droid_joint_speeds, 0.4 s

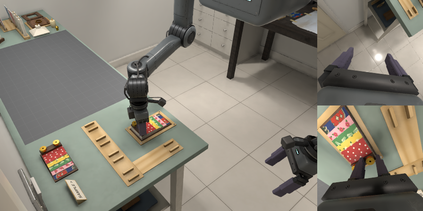R joints -10 7 -12 96 -43 -83 77, 326 -153 49, -1 0 -100, 36 93 0, 33. L joints -43 100 -39 129 17 -15 -132, 199 347 173, 36 -32 -88, -69 -73 -1, 94. Torso joints 638. Base. Camera 730 524 830, -45 -62 -64, -80 60 -2

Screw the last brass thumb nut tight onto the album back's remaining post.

[0.11, 0.06, -0.03, -0.08, -0.53, 0.04, -0.65, 0.64, 0.00, 0.00, 0.00, 0.00, 0.00, 0.00, 0.00, 0.00, 0.000, 0.000, 0.000, 0.000]
